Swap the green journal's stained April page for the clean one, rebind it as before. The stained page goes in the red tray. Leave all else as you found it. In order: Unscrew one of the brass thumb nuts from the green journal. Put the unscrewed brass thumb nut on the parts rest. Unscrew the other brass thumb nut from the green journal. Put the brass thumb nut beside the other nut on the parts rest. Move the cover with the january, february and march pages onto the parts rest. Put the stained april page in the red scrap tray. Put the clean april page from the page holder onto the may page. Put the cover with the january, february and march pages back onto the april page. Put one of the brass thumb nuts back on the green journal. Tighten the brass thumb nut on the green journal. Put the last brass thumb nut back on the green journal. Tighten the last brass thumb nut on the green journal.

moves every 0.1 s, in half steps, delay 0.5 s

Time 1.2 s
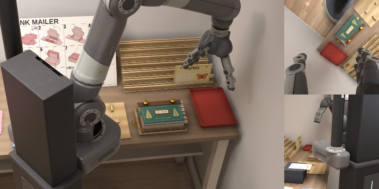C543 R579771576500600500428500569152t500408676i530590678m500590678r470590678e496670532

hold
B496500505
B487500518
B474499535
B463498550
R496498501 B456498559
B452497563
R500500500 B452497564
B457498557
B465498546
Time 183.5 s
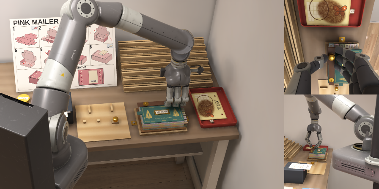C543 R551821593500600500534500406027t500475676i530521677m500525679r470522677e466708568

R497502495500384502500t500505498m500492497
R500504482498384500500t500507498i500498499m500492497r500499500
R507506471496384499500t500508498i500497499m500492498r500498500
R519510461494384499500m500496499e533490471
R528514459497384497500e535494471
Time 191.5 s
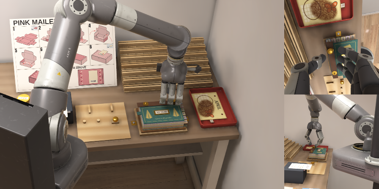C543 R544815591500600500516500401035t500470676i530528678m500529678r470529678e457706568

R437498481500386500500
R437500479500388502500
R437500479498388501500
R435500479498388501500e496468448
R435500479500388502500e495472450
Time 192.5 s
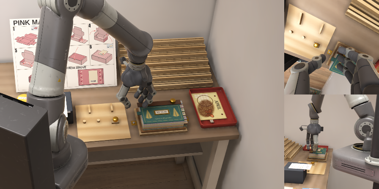C543 R509815579500600500571500570035t500470676i530528678m500529678r470529678e454677535

R486568497500464502500
R496574499500480500500
R502556500500490500500
R500532500502496500500
R500514498
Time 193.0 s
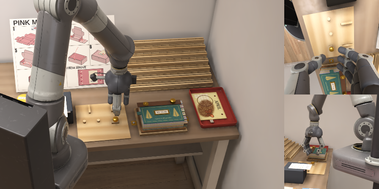C543 R495820575500600500494500600035t500470676i530528678m500529678r470529678e455674528

hold
R500500500500500500500
hold
hold
Rt500507500i500493500m500493500r500493500
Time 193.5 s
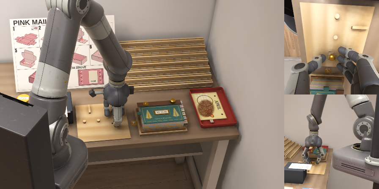C543 R495833575500600500484500599035t500470676i530528678m500529678r470529678e460679537

Rt500502500i500499500m500499500r500499500
Rt500504499i500498500m500498500r500498500
Rt500505500i500495500m500495500r500495500
Ri500495500
Ri500495500m500494500r500494500
Rt500505500i500495500m500494500r500494500
Rt500503499i500498499m500498499r500498499
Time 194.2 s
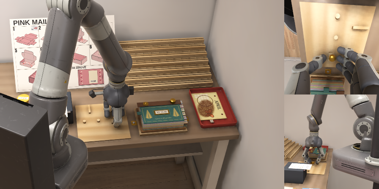C543 R495833575500600500484500599029t500473676i530525678m500526678r470526678e460679537

Rt500506498i500498499m500497499r500498499
Rt500508497i500497499m500495498r500498499
R500494500r500498499
R500482500500496500500t500507498i500497499m500493498r500497499
R500462500500494500500
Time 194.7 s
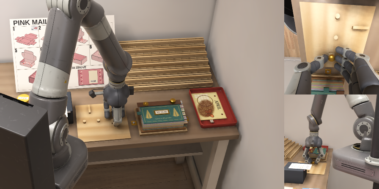C543 R495833575500600500484500599018t500478676i530519678m500520679r470519678e460679537

R500438500500490500500m500492498
R505426503500480500500i500499500m500491497
R517438506500466500500r500499500
R532460513498450500500
R546482521498430500500
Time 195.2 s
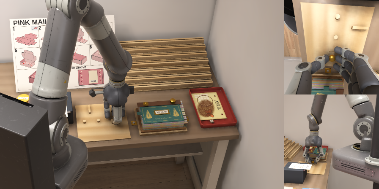C543 R495830575500600500482500598016t500481675i530516677m500521679r470516677e459677534

R555496527500418500500
R559502528500414502500e537518527
R561500528500412500500
R561500528500410498500t500504499
R564500527500408498500
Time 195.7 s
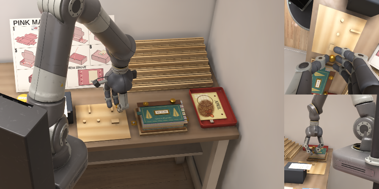C543 R500815577500600500450500587016t500481675i530514676m500521679r470514677e459674525

R556502523500418500500
R541506518500438500500
R524508512502458499500
R509512504502478499500
R502510500
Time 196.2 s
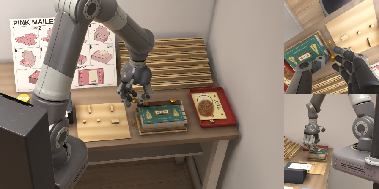C543 R517815585500600500402500520016t500481675i530514676m500521679r470514677e471679531

R498506500500498500500
hold
hold
hold
R502502500
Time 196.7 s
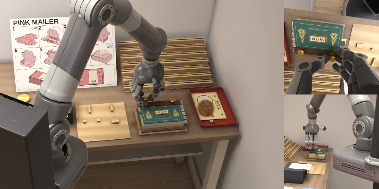C543 R525818588500600500403500476017t500481675i530514676m500521679r470514677e477682532

R502506499
R502508499
R500508498
R500506500
R500506500500508500500
R500504500500548500500
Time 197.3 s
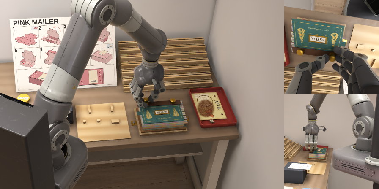C543 R525819588500600500403500476017t500481675i530514676m500521679r470514677e478682533

R498502500500590500500
R498502500500608500500t500504499m500493498e470502524
R499502498500610500500
R498502500500610500500
R498502500500610500500
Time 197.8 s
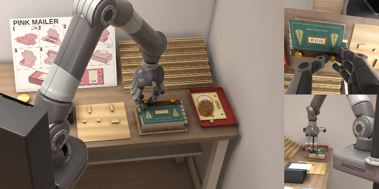C543 R525820588500600500400500491016t500481675i530514676m500521678r470514677e478683534

R498502500498610500500r500501500
R498500500498610500500i500501501m500492498e467508529
R498498501500612500500
R498498501500614500500
R500500502500616500500
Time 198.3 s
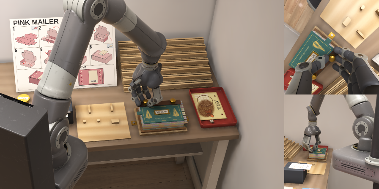C543 R524820588500600501443500582017t500480676i530514676m500521678r470514677e470684540

R500500502500616500500e462516532
R500498502500616498500t500504499m500493498r500500501
R500500500500618500500t500508497m500489497
R507502497498622500500t500514495i500499499m500484495r500499500
R510502490498622500500t500514495i500498499m500484495r500498499e459534544
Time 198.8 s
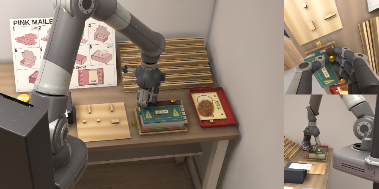C543 R524821588500600500547500588017t500480676i530515677m500521679r470515677e462686548

R509506478496622499500e459540544
R501510469495626503500m500489497e459546544
R499506487500624502500t500502499m500496499e459548544
R497508493498620501500t500501500i500501501m500497500r500500501
R497508493498618501500
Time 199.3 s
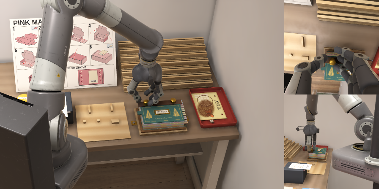C543 R524819593501600502600499499020t500481675i530515677m500524679r470518678e450692557

R495508495498616501500
R495510495500616502500t500501500
R495510497500616502500t500500501r500501500
R494508499500586502500i500501500e475556529
R493508503500538502500t500499501m500496499
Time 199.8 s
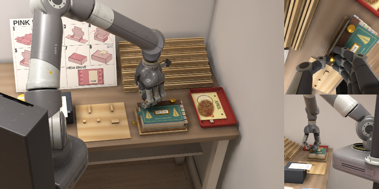C543 R525819589501600501539500408012t500484674i530515677m500519678r470515677e439705568

Rt500498500r500501500
Rt500498500i500501500m500496499
Rr500501500
R495506503500494502500m500498499
R494506499500490502500t500501500m500499500r500499500
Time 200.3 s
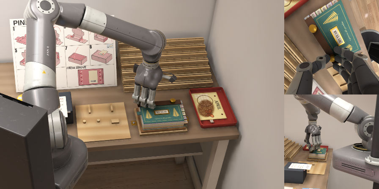C543 R525819588501600500457500410013t500483675i530516678m500520679r470516678e432718576

R494506499500482500500t500500499i500501500m500501500r500501500
R494504499500476500500t500498500i500503500m500502500r500503500
R497504497500450502500t500497500i500504500m500504500r500505500
R499504496500412502500t500494500i500506500m500505499r500507500
R500500498500392500500t500494500i500505500m500502499
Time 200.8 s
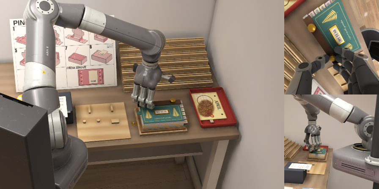C543 R525820589500600500460500408017t500481675i530516678m500522679r470516678e432718576

R500500500500388500500t500494500m500500499
R500500500500386500500t500498501m500498500
R500498498500386500500i500501500
R500498500500388500500e535460465
R500500500500388500500
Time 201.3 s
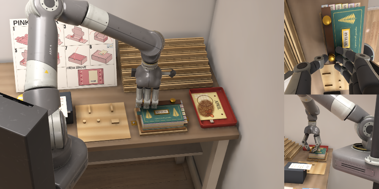C543 R524820588500600500521500402027t500475675i530522678m500526678r470523678e437707570

R500500500500388500500
R500500498500388500500
R500500500500388500500
R500500500500386500500
R500500498500388500500e531482472
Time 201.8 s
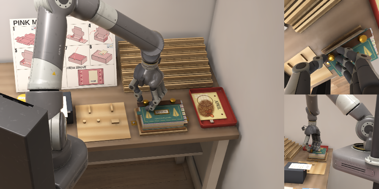C543 R524820588500600500597500474028t500473676i530524678m500524678r470524678e448695560

R500500500500388500500
R500500502500388500500
R502500500500388500500
R500500498500388500500
R500500500500388500500
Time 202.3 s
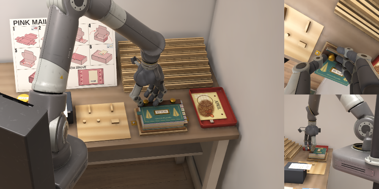C543 R524820588500600500567500574027t500473676i530524678m500524678r470524678e459687550

R500500500500388500500e525494479
R500500500500388500500
R498500500500388500500
R500500500500386500500
R502500500500386500500
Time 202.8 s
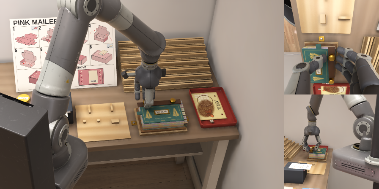C543 R524820588500600500466500594027t500473676i530524678m500524678r470524678e468684542

R500500500500388502500
R500500500500418502500e515500489
R500500500500464500500
hold
hold
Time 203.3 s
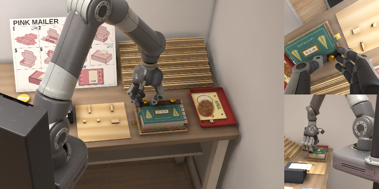C543 R524820588500600500401500513028t500473676i530524678m500524678r470524678e476683535

hold
hold
Rt500506500i500496501m500495500r500496501
hold
Ri500495500m500495500r500495500
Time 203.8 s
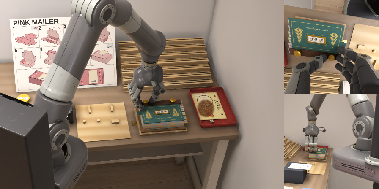C543 R524820588500600500403500475028t500473676i530524678m500524678r470524678e478683534

Rt500502499i500499499m500499499r500498499
Rt500504498i500498499m500498499r500498499
Rt500507497i500497499m500496498r500497499
R500500500500510500500t500508497m500495499r500497499
R500500500500552500500i500497499
R498500500500592500500m500494498r500498499
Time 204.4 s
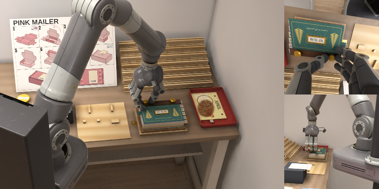C543 R524820588500600500403500476020t500478676i530520678m500521678r470519678e478683534

R498500500500608500500
R500500500500612500500t500507498i500499500
R500498500500612500500r500499500
R500498502500610500500
R500500502500612500500m500493498e467508529
R500500502500616500500i500499500r500499500
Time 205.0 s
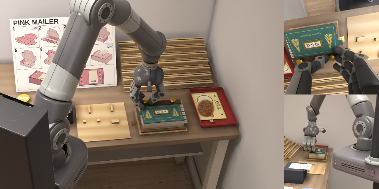C543 R524820588500600500403500524017t500480675i530516677m500521678r470516677e474683537

R500500502500616500500
R500500500500616500500
R502500500500616500500
R501500502498616500500e461518534
R502500500498616500500
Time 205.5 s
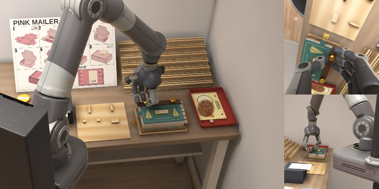C543 R524820588500600500476500597017t500480675i530516677m500521678r470515677e466685544

R500500500500616500500m500493498
R500500500500616498500e459526536
R502500500500616500500
R502500500500616500500
R502500499500616500500m500492498e456540541
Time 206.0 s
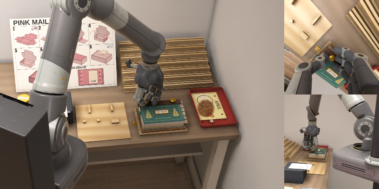C543 R524820588500600500577501564017t500480675i530515677m500521678r470515677e457689552

R500500498500616500500
R500500498498616500500
R500500498498616500500t500507498
R500500498500616500500
R500500498500616500500
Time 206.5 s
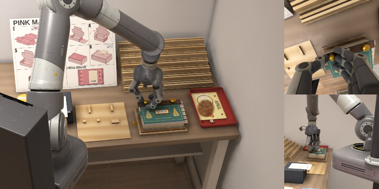C543 R524820588500600500591500458017t500480675i530515677m500521678r470515677e446697562

R500500498500612500500e465566535
R498500500500574500500
R498500500500528500500
Rt500506498
hold
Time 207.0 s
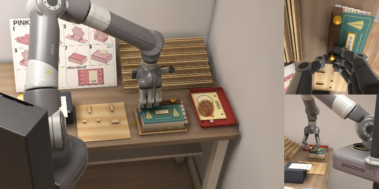C543 R524820588500600500502500400017t500480676i530515677m500520678r470515677e435712573

hold
R500500498500494500500t500505498m500494498
R500500498500488500500t500502499m500497499
R500500500500480500500t500499500m500501500
R500500500500468500500t500498500i500502500m500502500r500502500
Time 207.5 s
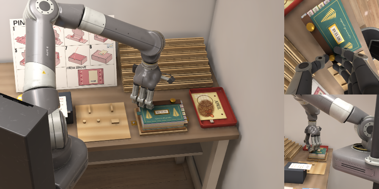C543 R524820588500600500458500409017t500480676i530515677m500521679r470515677e432718576

R498500500500436500500t500497500i500504500m500503500r500504500
R500500498500404500500t500496500i500505500m500504500r500505500
R500498498500390500500t500495500i500506501m500503500r500506501
R500498500500388500500t500497500i500505501m500501500r500505501
R500500502500388500500t500498500i500504501r500504501
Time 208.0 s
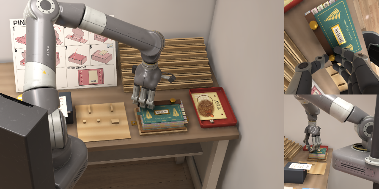C543 R524820588500600500473500404020t500479676i530515677m500522679r470515677e433715574

R500500502500388500500r500503501e534458467
R500498500500388500500
R500498500500388500500i500501500m500499499
R500500502500386500500i500501500r500501500
R500500508502384500500t500505498m500490497
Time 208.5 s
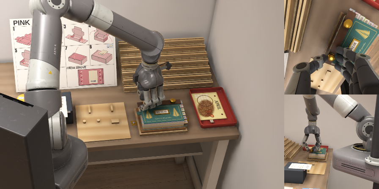C543 R524820588500600500568500426028t500474676i530522678m500525679r470522677e443700564

R497502514502384500500t500505498m500490497e538476468
R494506519503382503500t500504499m500490497r500508503e536482469
R494508515501380502500t500501500m500495499r500511504e540484470
R502500499501384502500m500501501r500503501e540482468
R501500496501386502500m500503501
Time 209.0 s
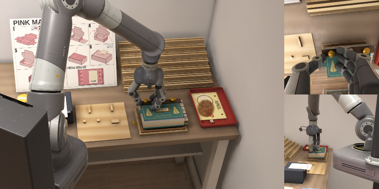C543 R525820586501600498597500523035t500471676i530524678m500530679r470518675e454690554

R500502500500388500500m500503501r500499500
R500500500500388500500
R500500498500388502500t500499500
R500500500500386500500
R500498500500386500500e523494479
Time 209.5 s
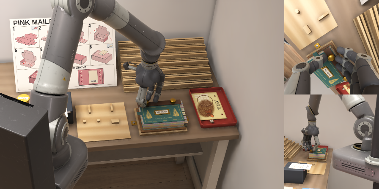C543 R524820588500600500521500598025t500474675i530524678m500522677r470525678e464686546

R498500500500388500500
R500500500500388500500
R500500500500388502500
R500500500500396502500
R500500500500436500500
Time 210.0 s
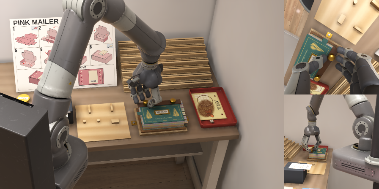C543 R524820588500600500423500564027t500474676i530524678m500524678r470525678e472683539

R500500500500478500500
hold
hold
Rt500503500i500496500m500496500r500495500
Rt500504500
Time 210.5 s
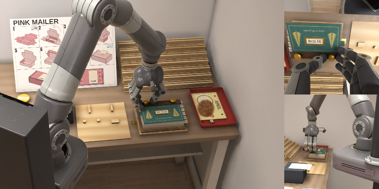C543 R524820588500600500403500477027t500473676i530524678m500524678r470525678e479683534

Ri500496500m500495500r500494500
Rt500504500i500496500m500495500r500495500
Rt500504500i500496500m500500501
Rt500499500i500501500m500499500r500499500
Rt500502499i500500499m500498499r500499499
R500500500t500505498i500499499m500496498r500497499
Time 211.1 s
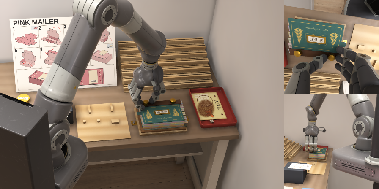C543 R524820588500600500403500476022t500476675i530521678m500521678r470521678e479683534

R500500500500508500500t500508497i500497499m500495498r500497498
R500500500500548500500r500497499e483500510
R500500500500590500500i500498500m500494499
R498500500500608500500m500494498
R498500500500610500500i500499500r500499500
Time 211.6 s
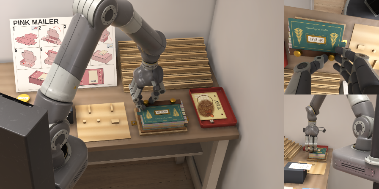C543 R524820588500600500403500476019t500478675i530518677m500520678r470516678e479683534

R500500500500610500500i500499500
R500500500500612500500m500494498e467504525
R500500500500612500500
R500498500498614500500
R500498502498616500500
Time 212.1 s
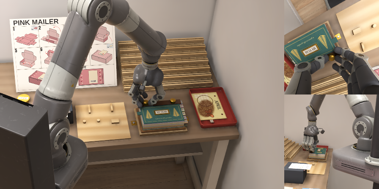C543 R524820588500600500414500551017t500479675i530516677m500520678r470513677e473683538

R500500502500616498500m500493498
R500500500500616498500e462512530
R500500500500616500500
R500500500500616500500
R500500500500616500500
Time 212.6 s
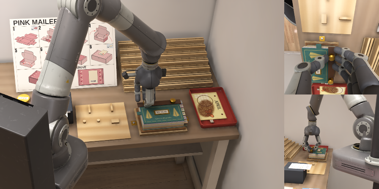C543 R524820588500600500506500600017t500479675i530515677m500520678r470513677e465685545

R500500500500616500500e458526538
R500500500500616500500
R500500500500616500500
R500500500500616500500
R500500500500616500500e454546541
